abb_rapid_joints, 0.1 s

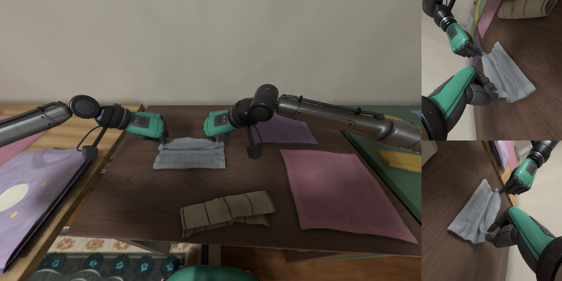R joints 95 40 -85 110 75 -50 -25, 539 -11 848, 41 -1 -91, 2 100 0, 0, tips 15 37 125, 16 53 126, 6 45 63, -10 43 56, -22 41 51. L joints 82 73 -72 115 102 -48 -63, 531 178 848, 41 0 -91, -3 100 -1, 0, tips 16 -38 125, 19 -54 127, 6 -45 63, -10 -43 56, -22 -42 51. Torso joints 154. Base. Head 3 32. Camera 203 -19 1196, 69 6 -72, 5 -100 -3
T_ROB_R: MoveAbsJ [95.3,40.5,-84.8,109.9,74.7,-50.1,-25.4], vmax, fine, tool0;
T_ROB_R: g_MoveTo 0.0;
T_ROB_R: Set_thumb [15.1,36.7,124.9];
T_ROB_R: Set_index [16.3,53.1,126.0];
T_ROB_R: Set_middle [6.4,45.2,62.7];
T_ROB_R: Set_ring [-9.7,42.7,55.9];
T_ROB_R: Set_little [-21.9,41.4,50.8];
T_ROB_L: MoveAbsJ [81.9,73.4,-71.6,114.7,102.1,-48.2,-63.3], vmax, fine, tool0;
T_ROB_L: g_MoveTo 0.0;
T_ROB_L: Set_thumb [16.4,-38.0,125.4];
T_ROB_L: Set_index [19.5,-53.8,126.5];
T_ROB_L: Set_middle [6.4,-44.9,62.5];
T_ROB_L: Set_ring [-9.6,-42.9,55.9];
T_ROB_L: Set_little [-21.9,-41.8,51.0];
Set_torso [154.0];
Set_base [0.0,0.0,0.0];
Set_head [3.0,31.9];

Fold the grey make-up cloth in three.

T_ROB_R: MoveAbsJ [94.2,42.2,-85.6,114.6,67.2,-49.0,-21.1], vmax, fine, tool0;
T_ROB_R: Set_thumb [16.2,50.6,120.4];
T_ROB_R: Set_index [18.5,38.2,120.5];
T_ROB_R: Set_middle [6.5,44.8,62.9];
T_ROB_R: Set_ring [-9.7,42.3,56.2];
T_ROB_R: Set_little [-21.5,41.3,50.9];
T_ROB_L: MoveAbsJ [79.9,77.3,-72.0,119.3,99.6,-42.5,-63.8], vmax, fine, tool0;
T_ROB_L: Set_thumb [16.1,-52.7,119.8];
T_ROB_L: Set_index [19.2,-36.0,119.6];
T_ROB_L: Set_middle [6.4,-44.7,63.1];
T_ROB_L: Set_ring [-9.7,-43.1,55.8];
T_ROB_L: Set_little [-21.5,-41.8,51.0];
Set_base [-0.1,0.0,0.0];
